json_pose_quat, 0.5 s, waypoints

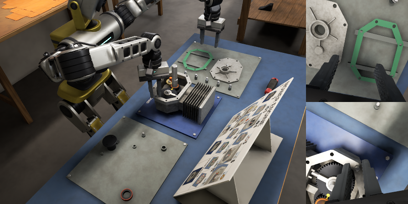R 380 -72 935, 11 -14 -98, -80 -60 0, 18. L 447 331 955, -1 0 -100, -100 5 1, 60. Base. Camera 770 -687 1577, -40 61 -68, 87 49 -7
{"right": {"position": [0.380, -0.072, 0.935], "rotation": [0.042, 0.892, -0.442, 0.080], "gripper": 0.018}, "left": {"position": [0.447, 0.331, 0.955], "rotation": [0.003, 0.689, -0.725, -0.001], "gripper": 0.060}, "base": [0.000, 0.000, 0.000]}

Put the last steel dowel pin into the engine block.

{"right": {"position": [0.380, -0.073, 0.949], "rotation": [0.042, 0.893, -0.441, 0.080], "gripper": 0.024}}
